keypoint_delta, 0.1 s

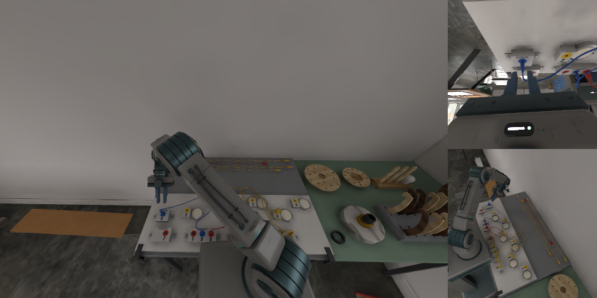R -301 680 348, -1 77 -64, 100 4 3, 20. Base. Camera 784, 0 69 72, 100 0 0

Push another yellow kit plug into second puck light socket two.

R499467505498508513497514520 B500500500
